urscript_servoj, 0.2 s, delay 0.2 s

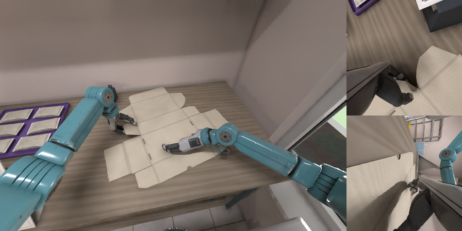R joints 28 41 -45 103 74 -37 -96, 479 -110 9, 68 23 -70, -29 96 3, 96, tips 15 -25 115, 21 118 117, 4 119 118. L joints 57 8 -38 58 40 -92 131, 597 93 25, 17 -70 -70, 17 -68 72, 20, tips 15 -28 124, 21 -67 125, 4 -61 124. Torso joints 302. Base. Head -11 48. Camera 146 -15 556, 66 -13 -74, -20 -98 0
servoj([0.4818, 0.7148, -0.7878, 1.7966, 1.2979, -0.6471, -1.6818]) # right
rq_move(0) # right
set_thumb([0.015, -0.025, 0.115]) # right
set_index([0.021, 0.118, 0.117]) # right
set_middle([0.004, 0.119, 0.118]) # right
servoj([0.9974, 0.1382, -0.6588, 1.0172, 0.6904, -1.6034, 2.2832]) # left
rq_move(201) # left
set_thumb([0.015, -0.028, 0.124]) # left
set_index([0.021, -0.067, 0.125]) # left
set_middle([0.004, -0.061, 0.124]) # left
set_torso([0.302])
set_base([0.000, 0.000, 0.0000])
set_head([-0.1993, 0.8341])

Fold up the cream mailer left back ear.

servoj([0.4740, 0.7083, -0.7907, 1.7735, 1.3399, -0.6399, -1.7155]) # right
set_thumb([0.028, -0.019, 0.117]) # right
set_index([0.023, 0.117, 0.117]) # right
servoj([0.9905, 0.1372, -0.6571, 1.0168, 0.6923, -1.5914, 2.2805]) # left
rq_move(225) # left
set_thumb([0.015, -0.036, 0.124]) # left
set_index([0.021, -0.060, 0.125]) # left
set_middle([0.004, -0.063, 0.125]) # left
set_base([0.000, 0.000, -0.0002])
set_head([-0.1979, 0.8337])
